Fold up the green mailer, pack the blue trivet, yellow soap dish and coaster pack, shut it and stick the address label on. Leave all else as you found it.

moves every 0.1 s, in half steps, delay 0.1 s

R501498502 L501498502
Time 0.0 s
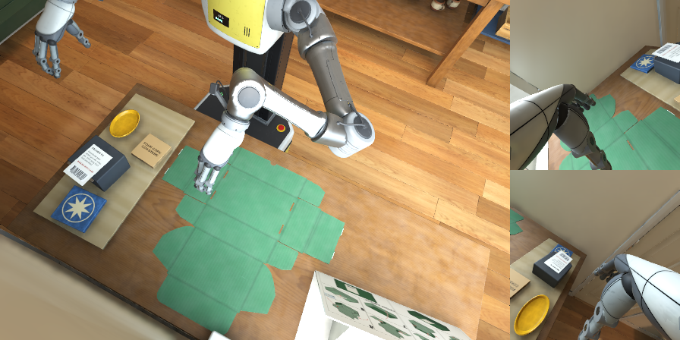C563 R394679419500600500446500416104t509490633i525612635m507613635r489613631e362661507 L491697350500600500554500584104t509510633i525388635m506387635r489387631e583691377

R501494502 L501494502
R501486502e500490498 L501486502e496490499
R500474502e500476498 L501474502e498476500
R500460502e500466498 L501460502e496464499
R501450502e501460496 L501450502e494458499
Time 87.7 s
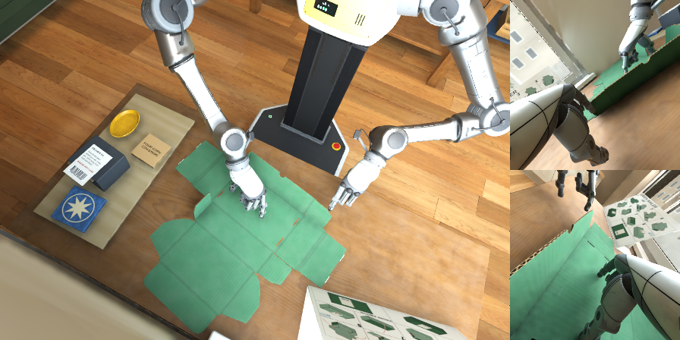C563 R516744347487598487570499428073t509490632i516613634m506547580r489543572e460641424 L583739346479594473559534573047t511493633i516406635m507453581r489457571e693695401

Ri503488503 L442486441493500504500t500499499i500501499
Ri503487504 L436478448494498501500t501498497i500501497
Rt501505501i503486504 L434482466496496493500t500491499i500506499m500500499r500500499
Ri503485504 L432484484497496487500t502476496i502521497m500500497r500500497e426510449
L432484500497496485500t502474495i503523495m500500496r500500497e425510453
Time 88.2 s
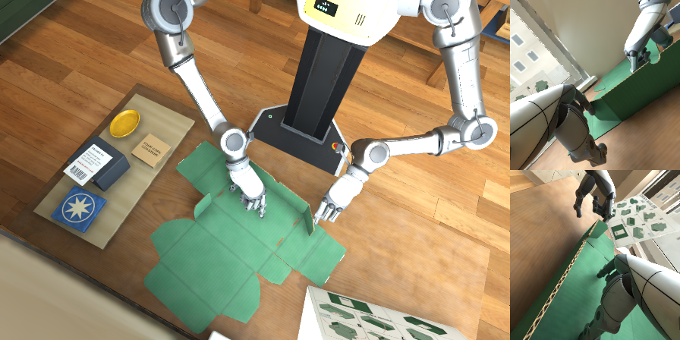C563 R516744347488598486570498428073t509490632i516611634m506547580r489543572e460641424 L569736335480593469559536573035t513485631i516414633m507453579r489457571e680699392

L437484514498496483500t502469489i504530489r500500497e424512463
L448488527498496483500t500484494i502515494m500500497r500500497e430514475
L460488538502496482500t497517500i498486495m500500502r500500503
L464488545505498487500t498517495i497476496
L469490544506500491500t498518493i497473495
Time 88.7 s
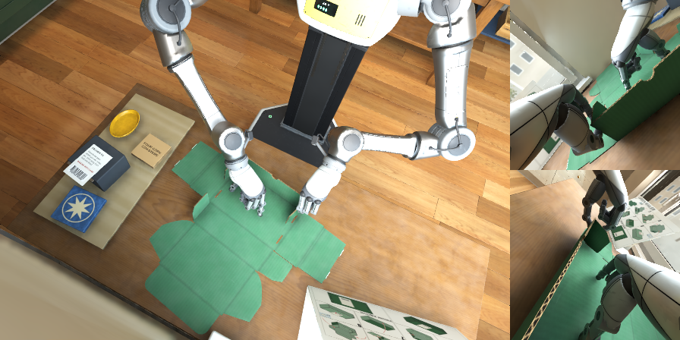C563 R516744347490598484570496429069t509490632i517604637m506547580r489543572e459642426 L557733339496595468560528575012t516471628i518433624m507453576r489457569e663702384

Ri502495501 L476494540t499505496i499495499m500500503
Ri501498500 L482494533t499492501i502517498m500500501r500500499
R497532503i501498500 L490502524t501478500i505532492m500500497r500500497
Ri501499500 L495506519t502468494i506534486
L496506516t501472492i504521490r500500497
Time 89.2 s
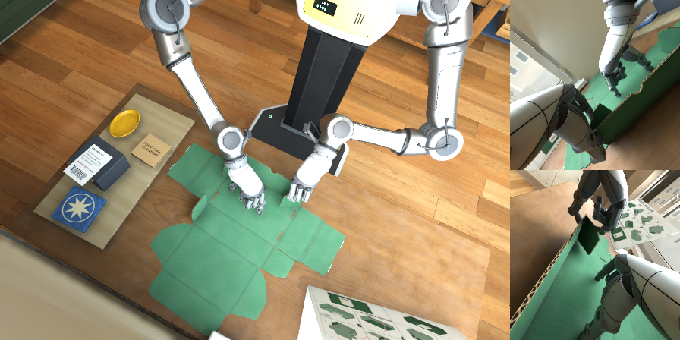C563 R516743348490598484571496429067t509490632i518601637m506547580r489543572e459643426 L553732348498595470561525575010t516473624i520439618m507453577r489457569e656705385

Ri500499500 L495506511t502477489i503517497m500500497r500500497
L496506509t501484492i501511502m500500497r500500497
Lt500489494i500506503m500500497r500500497
L495504503t499495497i500502501m500500497r500499497
Lt499499498i500499501m500500497r500499497
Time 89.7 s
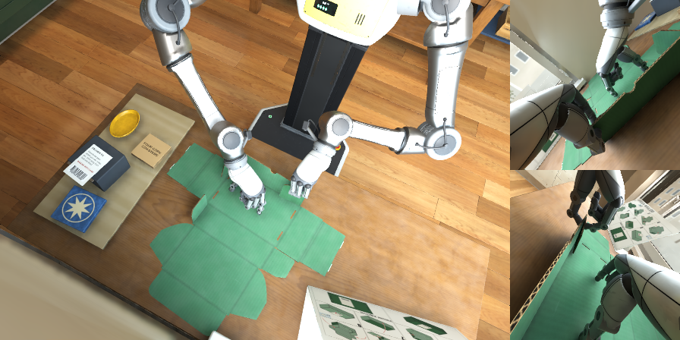C563 R516744348490598484571496430068t509490632i517601637m506547580r489543572e458643426 L553733350498595470561525575000t517466622i520447621m507453572r489456565e656706386

L499500498t499499499m500500499r500500499
Ri500499500 L506488485t500499500i500501499m500500501r500501501
L511466478t500500501i500500499m500500502r500501502e508478475
Ri500498501 L509434481500502498500t500501501e501468463
L508422485502508499500t500501500i500499499e504464460
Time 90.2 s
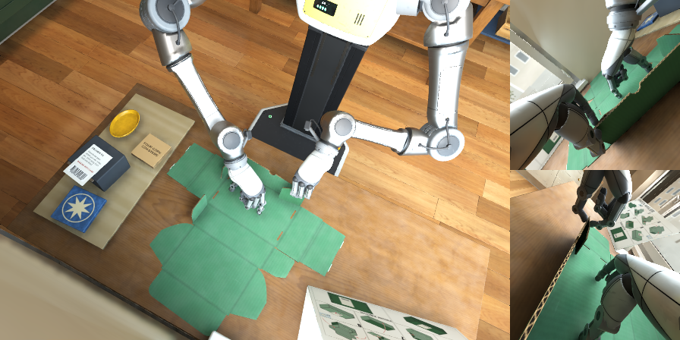C563 R516744348490598484571496430068t509490632i517601636m506547580r489543572e459643426 L554728348498596470561524575002t517468622i520445622m507453571r489457564e657704384

Ri500497501 L511446478502520499500t500502500i500497500m500500502r500500501e527456463
Ri499497500 L518478469505530497500t499505500i498488502r500500504
Ri499498500 L522494460505536497500t499509500i498484502m500500502r500500505
L522500458506538499500t498511500i497483502m500500502r500500505
L522504458506538499500t498509501i498487501m500500506
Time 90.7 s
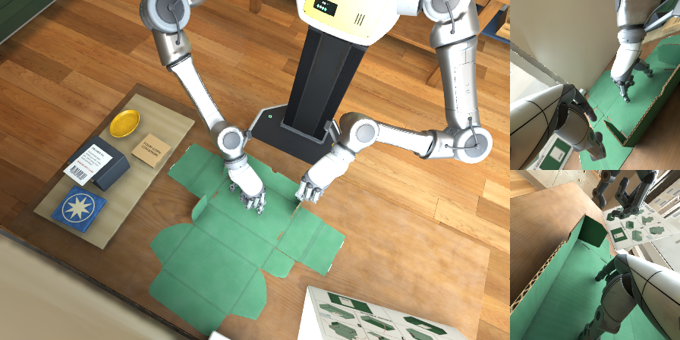C563 R516744348490598484571496430068t509490632i517601637m506547580r489543572e459643426 L558718340493597475580520557019t515476622i518429623m507453574r489457569e668689373

L522504458507540498500t499505500m500500506
Ri500499500 L522502458506540499500t500501500r500500501
L522504458506540499500t500499500
L523504456506540499500t500498500
L523502456507540498500t500497500
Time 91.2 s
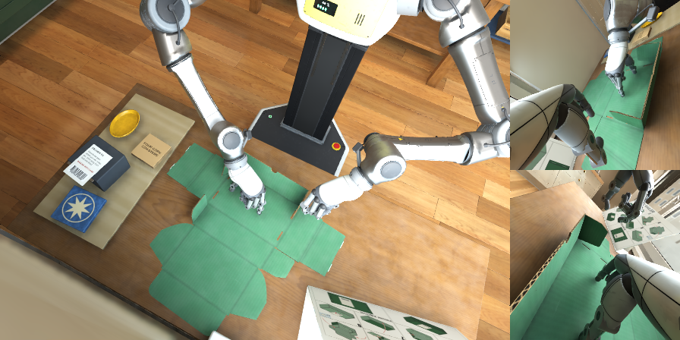C563 R516744348490598484571496430068t509490632i517601637m506547580r489543572e459643426 L563719330488598483595516526026t515480623i517422624m507453580r489457571e678668365

L523502456507538498500
L523502456506538499500
L523502454506538499500
L521500454507538498500
L521500456507538496500
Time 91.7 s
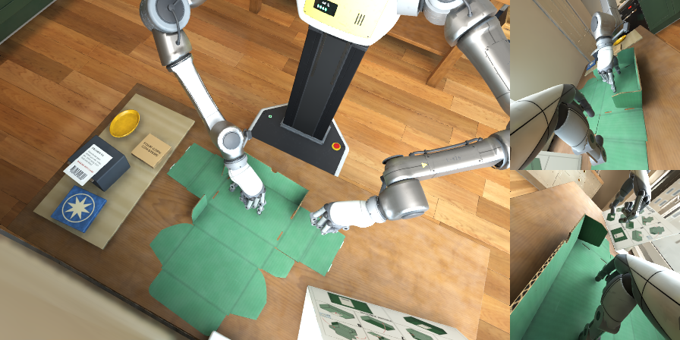C563 R516744348490598484571496430068t509490632i517601637m506547580r489543572e459643426 L569720319485599492599514492024t515478623i517422624m507453580r489457571e675646356

L518502459507540498500
Ri499498500 L518502459507540498500
L518502459507540498500
L519502457505540495500
Ri500497501 L518506459505538495500
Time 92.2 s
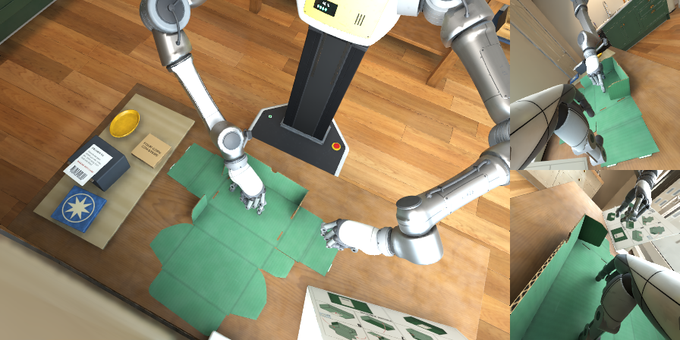C563 R516744348490598484571496430068t509489632i516601636m506547580r489543572e459643426 L575720308486599502590514458024t515478623i517422624m507453580r489457571e662651352

L518514461505536495500
Ri501496501 L516528469505532497500
L511554478503522497500
L505578487503512497500
L501600494501506496500
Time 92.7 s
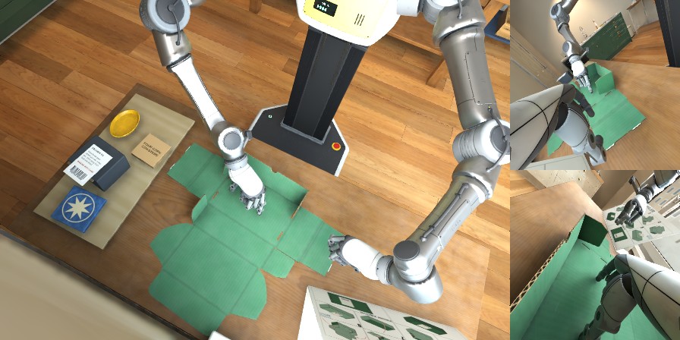C563 R516744348490598484571496430068t509489632i516602636m506547580r489543572e459643426 L578730302488599509577515438024t515478623i517422624m507453580r489457571e642658349

Ri502495501 L500596498e420538509
L500558500
L500518500
hold
hold
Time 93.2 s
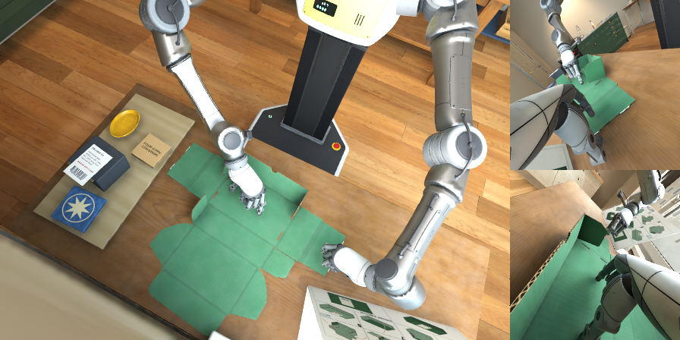C563 R516744347490598484571496430068t509489632i516602636m506547580r489543572e459643426 L578742301489599509577514437024t515478623i517422624m507453580r489457571e632663351

L500502500
Ri502495501
hold
hold
hold
hold
hold
Ri502495501
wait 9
Ri503495501
hold
hold
hold
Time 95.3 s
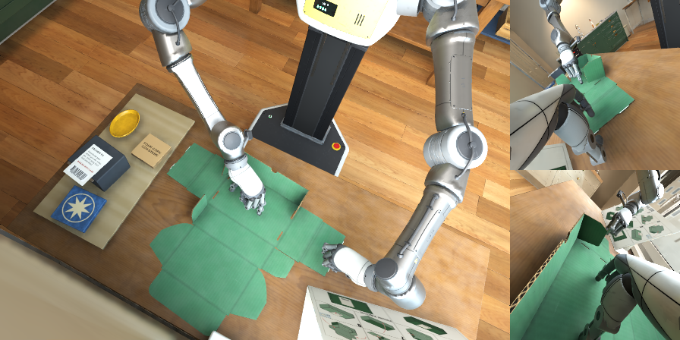C563 R516744347490598484570496429068t509490632i517602636m506547580r489543572e459643426 L578742301489599509577514437024t515478623i517422624m507453580r489457571e632663351

hold
hold
hold
Ri502495501
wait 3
L505500524500490500500
L511500548500482500500
L517504558500480500500
L508516537501488502500
L499524514
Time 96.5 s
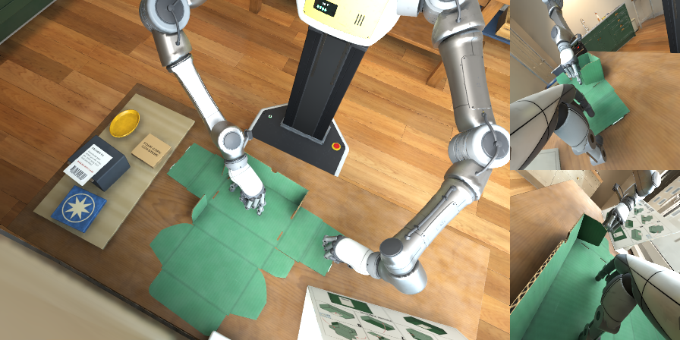C563 R516744347490598484570496429068t509490632i517602636m506547580r489543572e458643426 L581743310490599507583513446024t515478623i517422624m507453580r489457571e653663353

L493518502
L491508504
R499530504 L480502514
R501530502i502495501 L471502520
R502532500 L478502513
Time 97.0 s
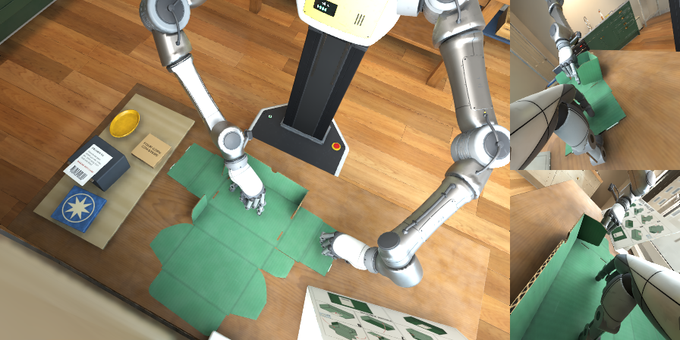C563 R516744347490598484570496429068t509490632i517602636m506547580r489543572e459643426 L578746312488599508584514447024t515478622i517422624m507453580r489457571e652665354

R504532501 L488502505
R502532500i502497501 L493500502t501493500
R502532500 L494496501t501491499e495492497
L493494502t502490499
R500532502507502504500 L491490502t502489498
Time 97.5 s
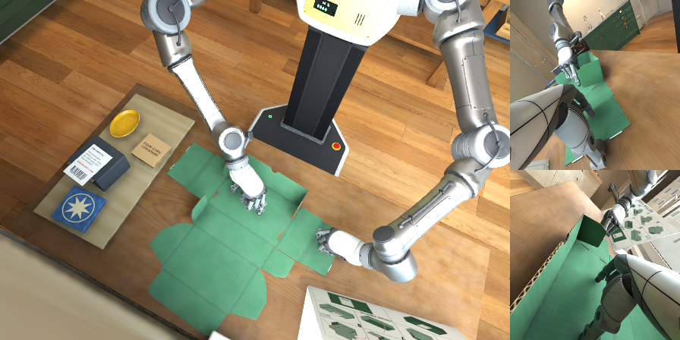C563 R517743347491598484570495429067t509489632i516598637m506547580r489543572e459644426 L576745313489599507584513447030t514483623i517422624m507453580r489457571e652664353

Ri503500500 L491488504t502488498
Ri503501500 L491486504t502486498
Ri503502500 L488484505t503485498
L488484507t503484497
L486482507t503483497
